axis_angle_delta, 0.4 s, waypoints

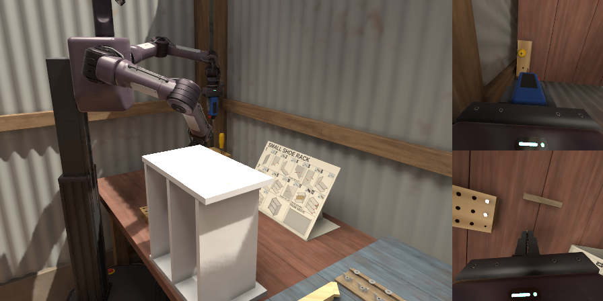R 410 -38 91, 6 18 -98, 71 69 17, 2. L 516 519 340, 2 1 -100, -89 -45 -2, 42. Base. Camera 340 -1402 711, 13 94 -31, 99 -13 1

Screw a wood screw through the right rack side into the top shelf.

right position: 0.4 2.3 5.1; rotation: 0.44 -0.37 0.82 26.7; gripper: 0.0
left position: -1.3 -7.1 7.7; rotation: -0.03 0.05 1.00 8.4; gripper: 3.2
base: 0.0 0.0 0.0
